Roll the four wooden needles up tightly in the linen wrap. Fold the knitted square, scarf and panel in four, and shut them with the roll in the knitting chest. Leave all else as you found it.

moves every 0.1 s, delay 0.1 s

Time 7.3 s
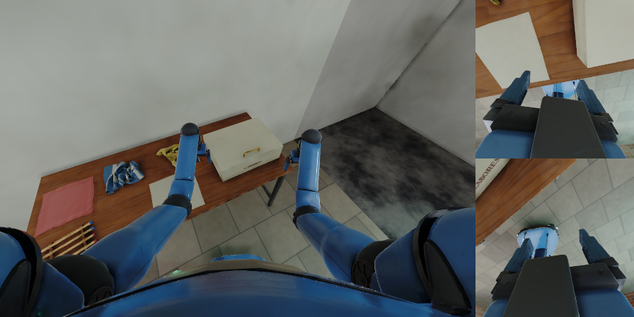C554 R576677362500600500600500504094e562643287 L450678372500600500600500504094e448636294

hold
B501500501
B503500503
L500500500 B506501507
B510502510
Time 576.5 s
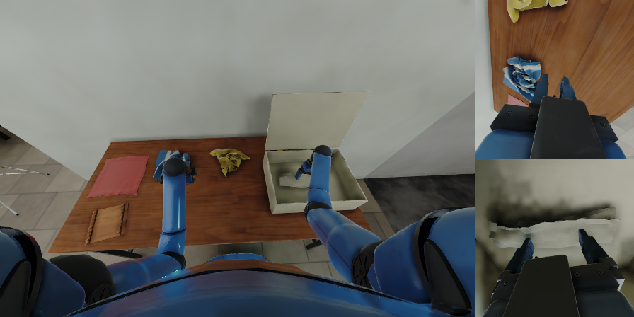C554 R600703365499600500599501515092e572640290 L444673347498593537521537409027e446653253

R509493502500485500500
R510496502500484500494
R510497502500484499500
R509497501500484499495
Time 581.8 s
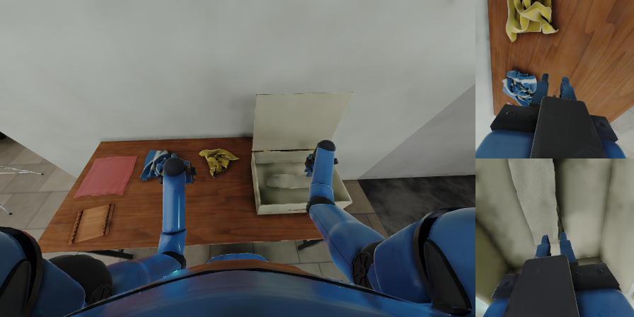C554 R601700368499600501494499600022e573638293 L444673347498593537521537409027e446653253

R485500499 B500485501
R484499498 B500484501
R484499498 B501484500
R484500499 B500483500
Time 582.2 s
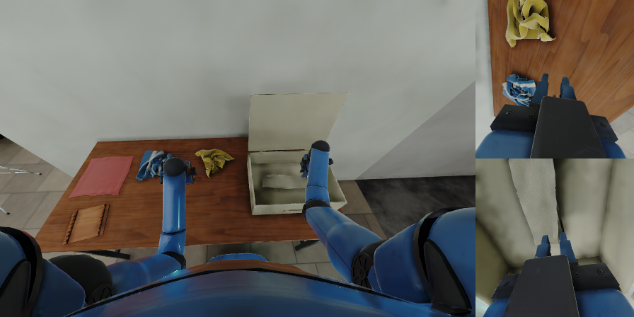C554 R594699368499600501494499600022e570640291 L444673347498593537521537409027e446653253

R485500499 B500483501
R484500499 B500483501
R483500498 B501483500
R483500498 B500483500
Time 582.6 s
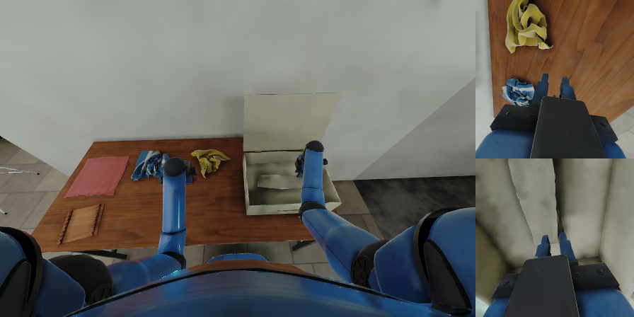C554 R587699367499600501494499600022e566641289 L443673347498593537521537409027e446653253

R483500499499501500500 B500483501
R484500499 B500483501
R484499499 B501483500
R483500499 B500483500
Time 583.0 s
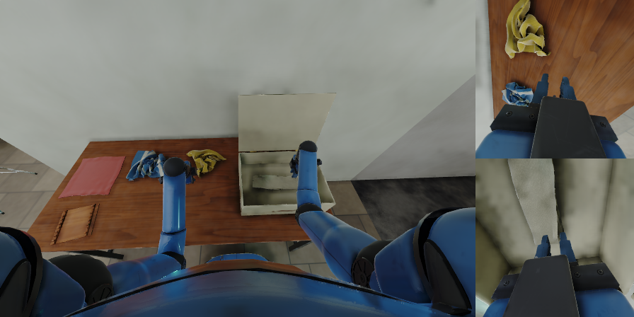C554 R580699366499600500495500600022e564642288 L444673347498593537521537409027e446653253

R483500499 B500483501
R483500498 B500483501
R483499498 B501483500
R484500499 B500483500
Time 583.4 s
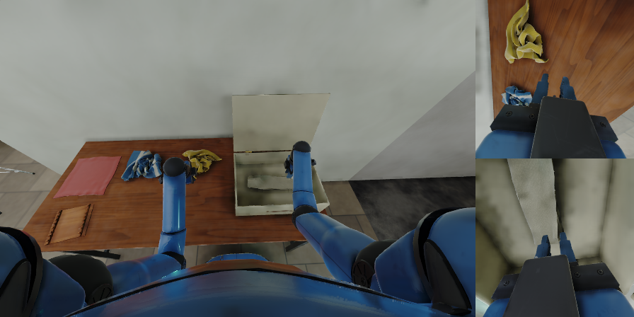C554 R572699366499600500495500600022e561643287 L444673347498593537521537409027e446653254

R484500499 B500483501
R484500499 B500483501
R484499499 B501484500
R485499499 B500484500
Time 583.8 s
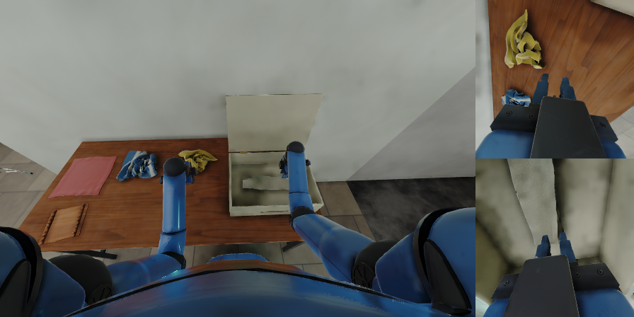C554 R566700366499600500495500600022e558644286 L444673347498593537521537409027e445653253

R485500499 B500484501
R485500499 B500484501
R486500498 B501485500
R486500498 B500486500
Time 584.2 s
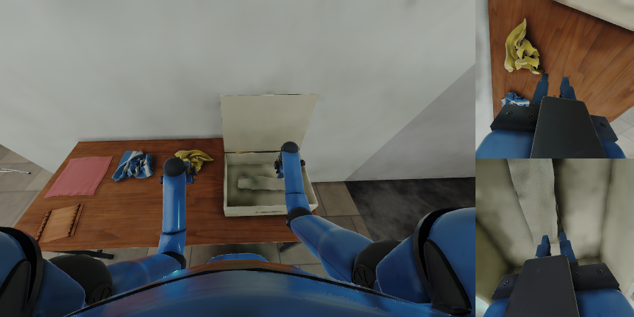C554 R559699365499600500495500600022e556644285 L444673347498593537521537409027e446653253

R486500499 B500486501
R486499499 B500486501
R487499499 B500487500
R488500499 B500488500
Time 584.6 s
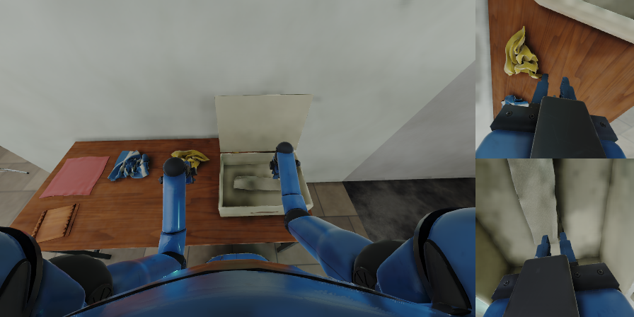C554 R553699365499600500495500600022e554645285 L444673347498593537521537409027e446653253

R488500499 B500488500
R489499500 B501488501
R490499500 B501489501
R490500500 B500490500
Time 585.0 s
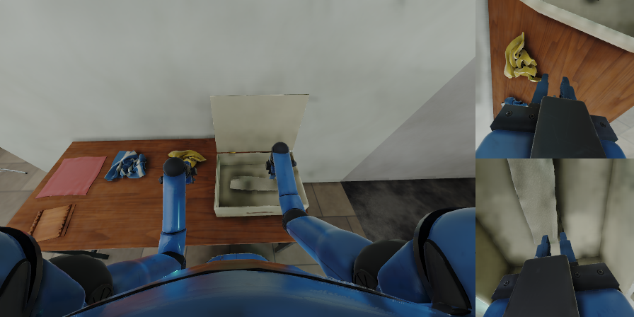C554 R548699364499600500495500600022e552645285 L443673347498593537521537409027e446653253

R490500499 B500490500
R491499498 B500491500
R492499499 B500491500
R493500500 B500492500
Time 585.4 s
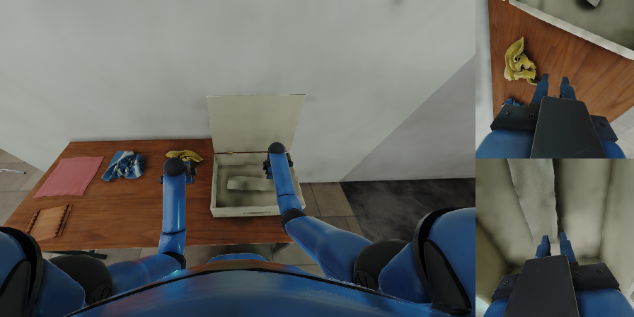C554 R544699364499600500495500600022e551645284 L444673347498593537521537409027e446653253

R493500500 B500493501
R494500499 B500494500
R494500499 B500494500
R495500499 B500495500
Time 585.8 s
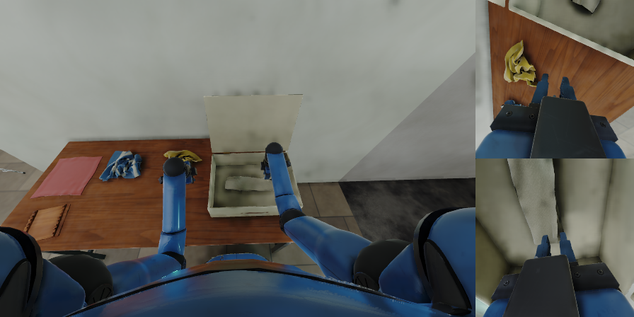C554 R541700364499600500495500600022e550645284 L444673347498593537521537409027e446653253

R496499500 B500496500
R497499500 B500497500
R497500500 B500498500
B500498500
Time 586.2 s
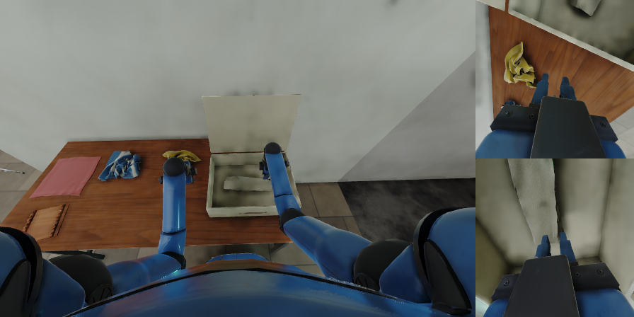C554 R540699364499600500495500600022e549645285 L443673347498593537521537409027e446653253

hold
R500499500
hold
hold
L507500501
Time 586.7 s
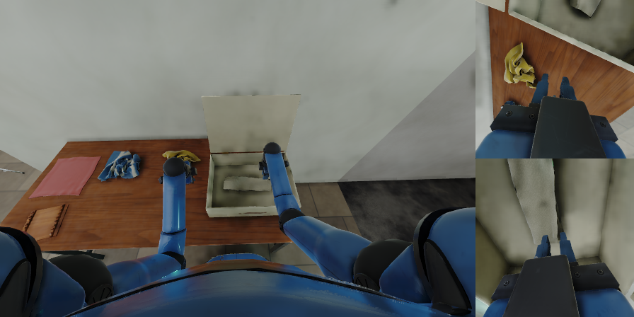C554 R539699364499600500495500600022e549645285 L443673347498593537521537409027e446653253

L515500502499501500500
L523499504498502501500
L529500505497503501497
L535500506497503501500
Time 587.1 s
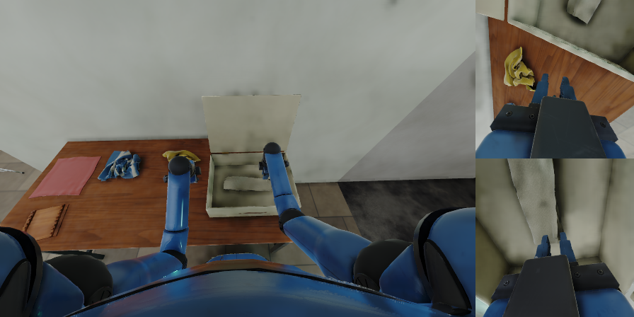C554 R539699364499600500495500600022e549645285 L451673349498593535519535408027e448653257

L539499506497503500500
L540499506496504500500
L539500506496504501500
L539500507497504501500
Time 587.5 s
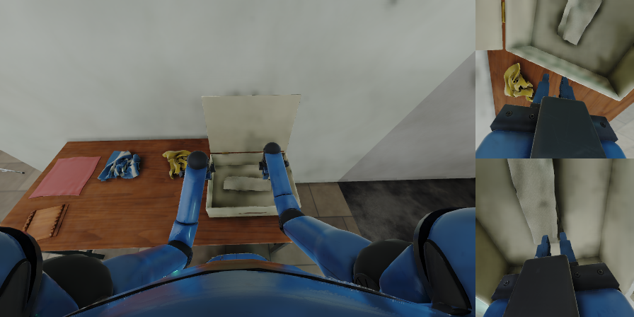C554 R539699364499600500495500600022e549645285 L466673351499595531515531406024e451651262

L540500507497503500500
L539503507496503500500
L536508508495504500500
L527519510493503500500
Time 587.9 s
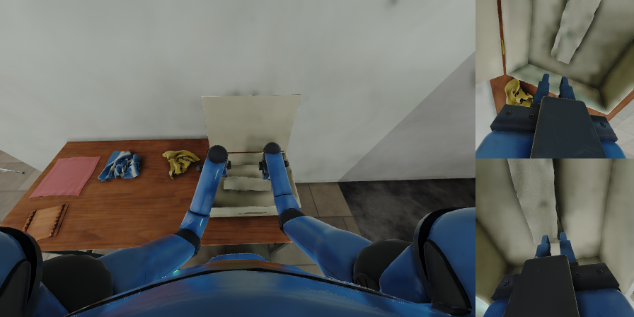C554 R539699364499600500495500600022e549645285 L485674355499597525509525404024e460647272

L518529511491502500500
L511535511491502499500
L507536511491502499500
L506534510491501499500
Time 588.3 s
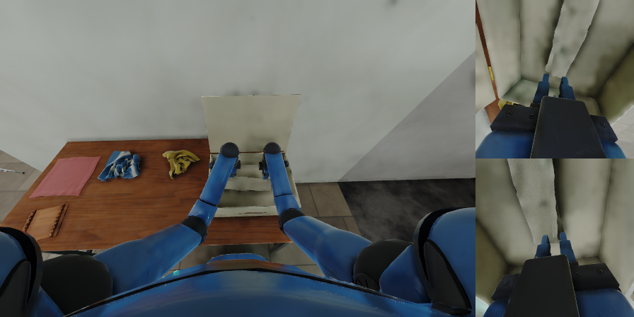C554 R539699364499600500495500600022e549645284 L493688359500599512505512401024e463642281

L505530509493501500500
L504523507495501500500
L503515505496500500500
L501507502
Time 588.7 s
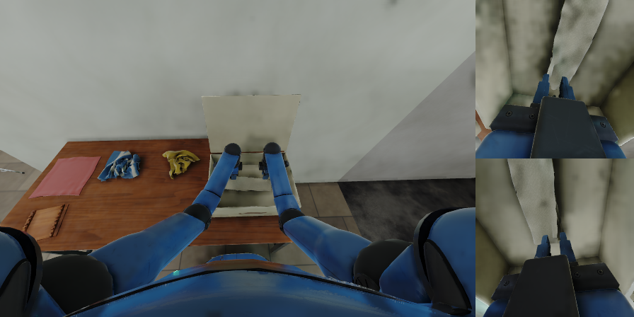C554 R539699364499600500495500600022e549645284 L495699363500600501504501400024e466637289

L500502500
hold
hold
hold
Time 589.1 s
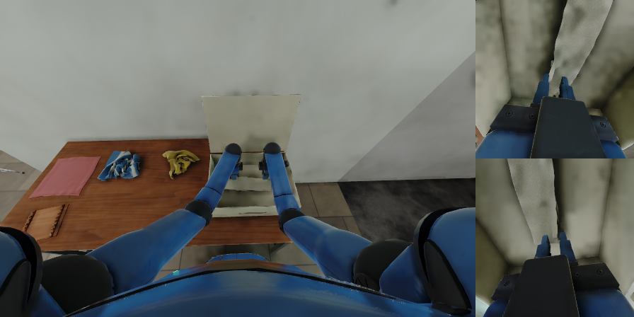C554 R539699364499600500495500600022e549645285 L495701364500600500504500400024e466637289

R499502500 L500502501
R498506500500500500504 L500504502500501500503
R497509500 L500506504
R497511500500501499507 L500508504500500500505
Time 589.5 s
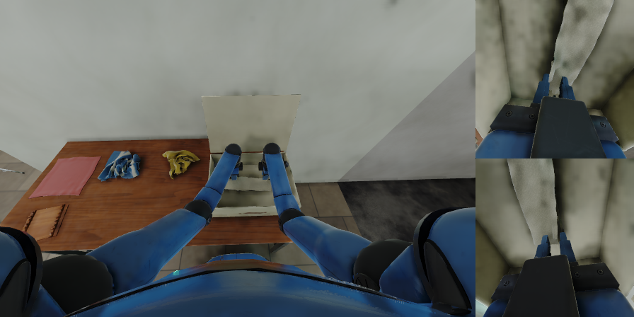C554 R539701364499600500495500600022e549645285 L495702364500600500503500400024e466636290

R496512500 L499508504
R496512501 L499508505
R497509500 L500506504
R498506500 L500504502
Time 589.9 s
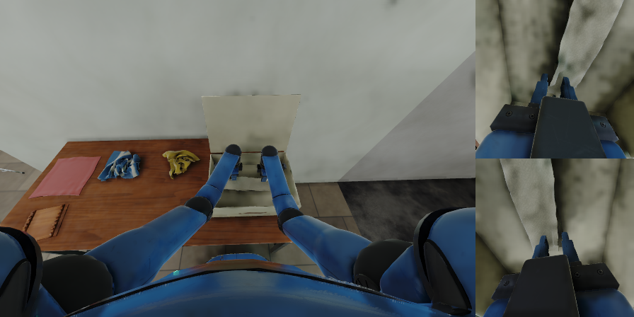C554 R537707364500600500496500600029e548644285 L495706366500600500504500400029e467634293

R499504500 L500502501
R499501500
hold
hold
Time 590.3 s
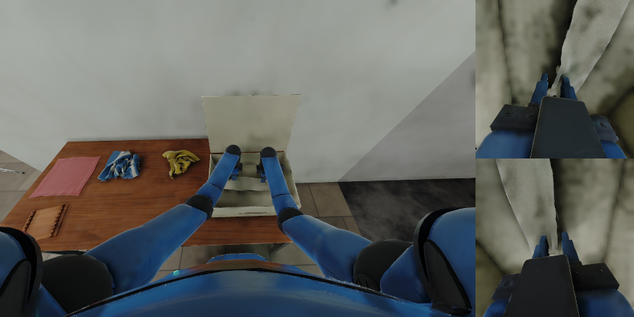C554 R537708364500600500496500600029e548644285 L495707367500600500504500400029e467634293

hold
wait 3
L500501500
L500502500
R500501500
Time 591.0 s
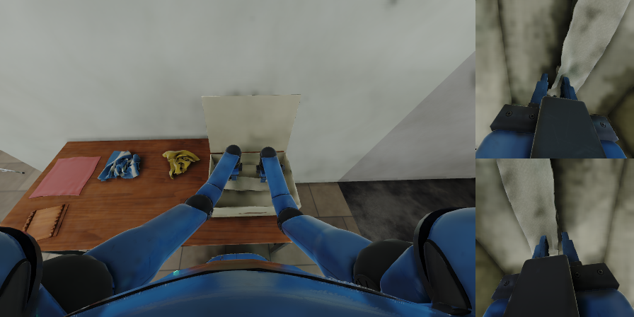C554 R537708364500600500496500600029e548644285 L495707367500600500504500400029e467633293

L500501499
L500502499
L500502499
L500502500
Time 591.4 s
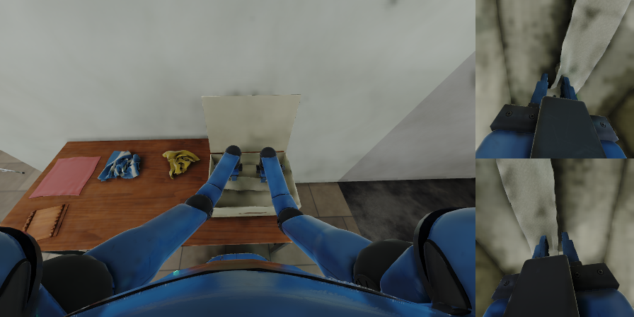C554 R537708364500600500496500600029e548644285 L495708367500600500504500400029e467633293

hold
L500501500
R500501500 L500501500
hold
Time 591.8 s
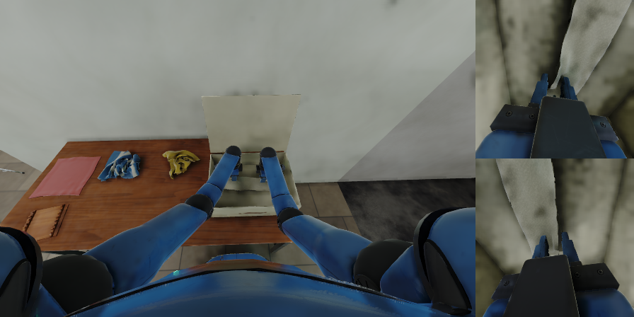C554 R537708364500600500496500600029e548644285 L495709367500600500504500400029e467633294

hold
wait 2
L500501500
R500500499
hold
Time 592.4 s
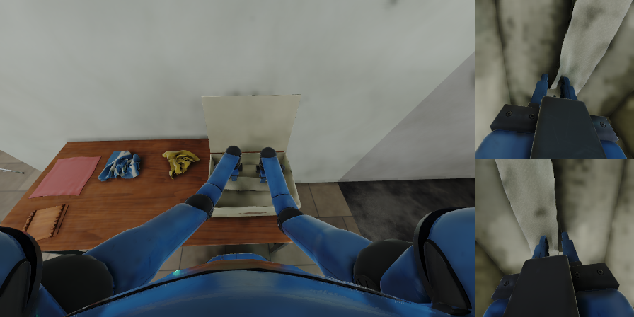C554 R537708364500600500496500600029e548644285 L495709367500600500504500400029e467633294

hold
hold
hold
hold
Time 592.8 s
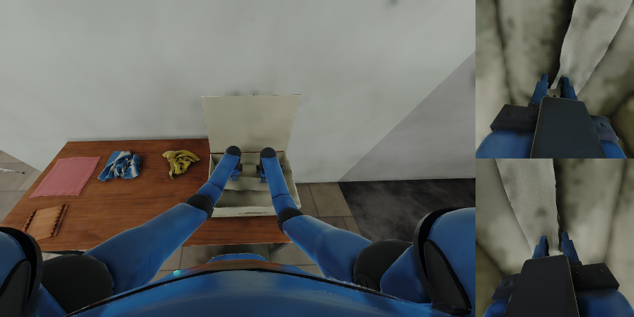C554 R537709364500600500496500600029e548644285 L495709367500600500504500400029e467633294

hold
hold
hold
hold
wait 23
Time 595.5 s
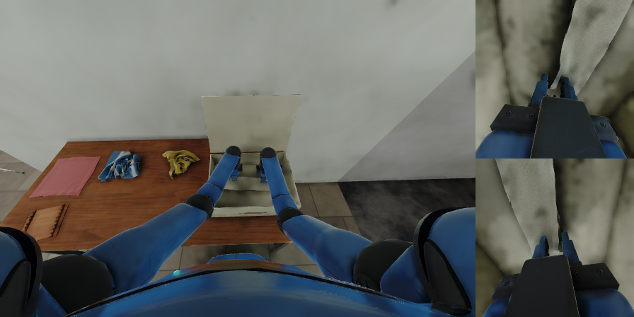C554 R537709364500600500496500600029e548644285 L495709367500600500504500400029e467633294

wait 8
R500500500
R500501500 L500501500
R500501501 L500502500
R500501502 L500502501
R500500504 L499501502
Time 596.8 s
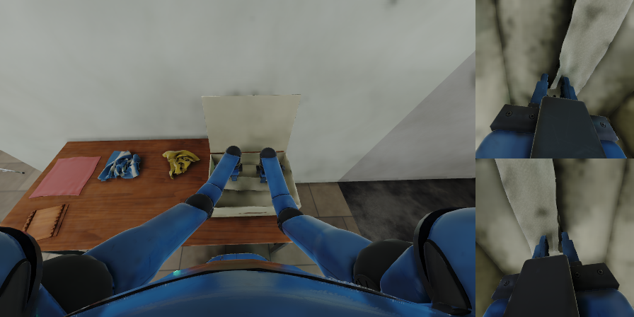C554 R537709364500600500496500600029e548644286 L495709367500600500504500400029e468633294

R500500505 L499501503
R500501506 L500502504
R500501507 L500502505
R499500507 L499502505
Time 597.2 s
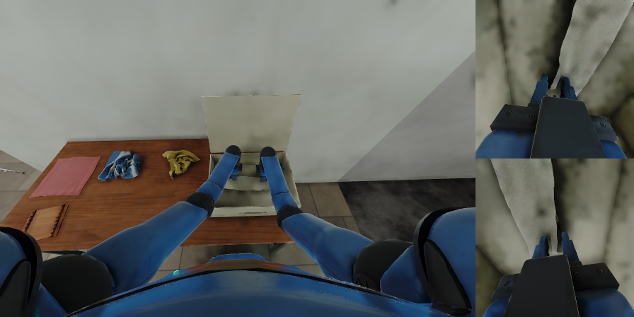C554 R537709367500600500496500600029e548643289 L495709368500600500504500400029e468631296

R499501507 L499502505
R499501507 L500502505
R500502507 L500502505
R500502507 L499502505
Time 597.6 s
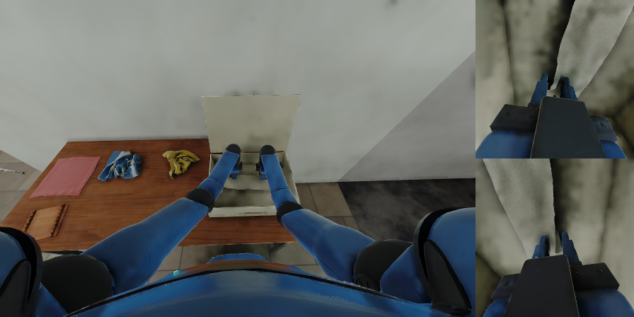C554 R537710369500600500496500600029e548641292 L495709371500600500504500400029e469629299

R500501507 L499502505
R500500507 L500501505
R500500507 L500500505
R500501507 L500501505
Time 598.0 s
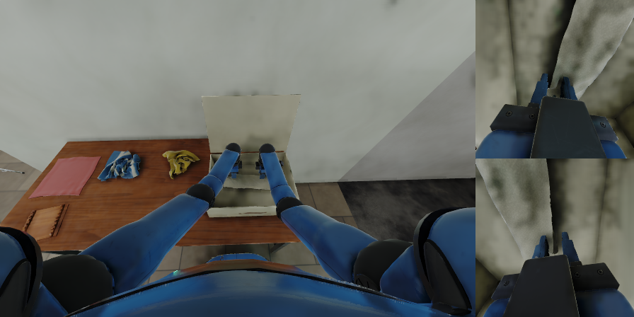C554 R537710372500600500496500600029e547638295 L495710372500600500504500400029e469626301

R500502506 L500501505
R499502506 L500502504
R499501506 L500501504
R500501504 L500501503
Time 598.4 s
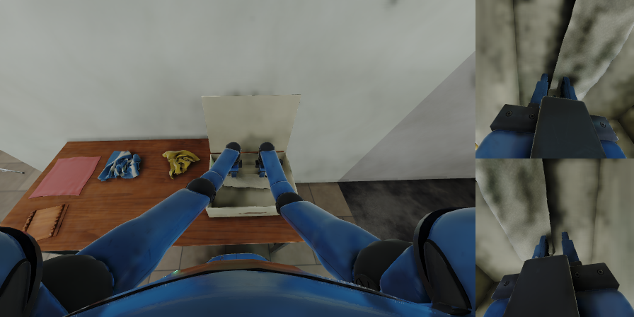C554 R536711375500600500496500600029e547636298 L495710374500600500504500400029e470622305

R500500503 L500500503
R500500502 L500501502
R500501501 L500502500
L500503500
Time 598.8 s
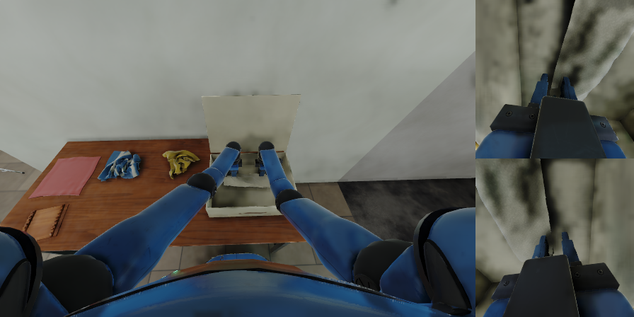C554 R536712377500600500496500600029e547635300 L495711375500600500504500400029e471619307

L500503500
R500501500 L500502500
R500502500 L500502500
L500502500
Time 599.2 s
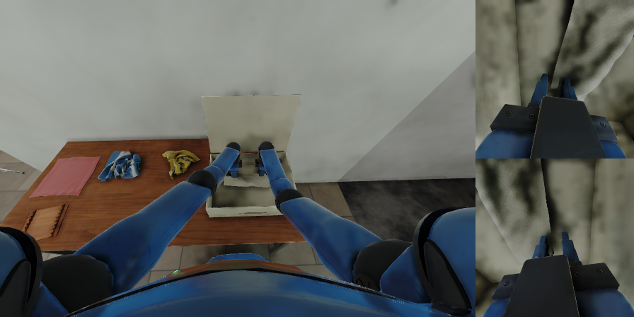C554 R536712377500600500496500600029e547635300 L495712376500600500504500400029e471616309

hold
hold
R500501500
hold
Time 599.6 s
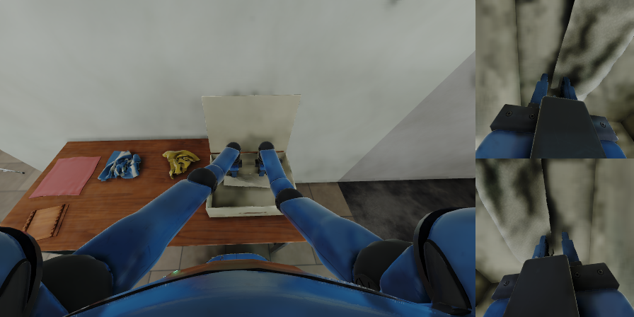C554 R536712377500600500496500600029e547635300 L495712376500600500504500400029e471616309

hold
hold
hold
hold
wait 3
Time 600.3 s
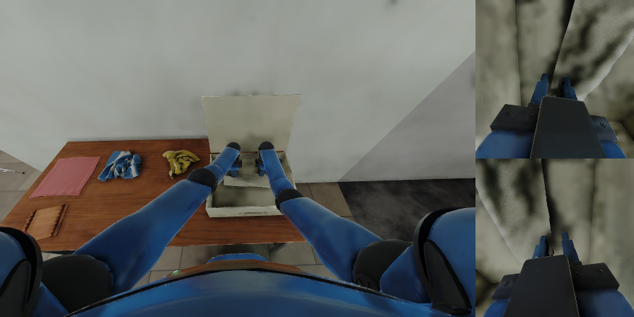C554 R536712377500600500496500600029e547635300 L495712376500600500504500400029e471616309

hold
hold
hold
hold
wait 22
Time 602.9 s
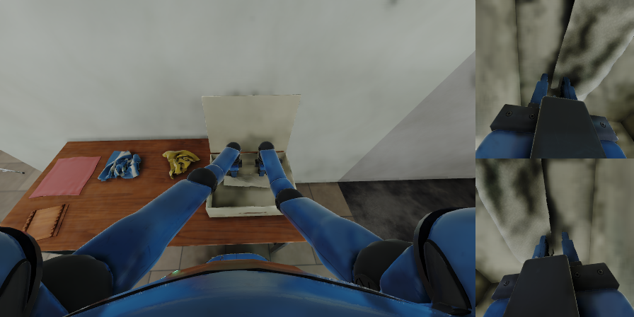C554 R536712377500600500496500600029e547635300 L495712376500600500504500400029e471616309

hold
hold
hold
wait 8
L500502500500500500497
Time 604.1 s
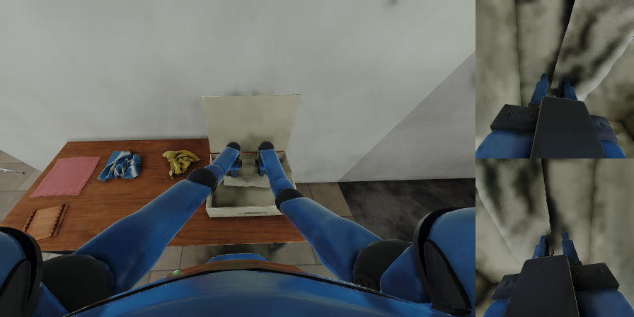C554 R536712377500600500496500600029e547635300 L495712376500600500504500400029e471616309

hold
L499501500
L499501499
L500501498500500500492
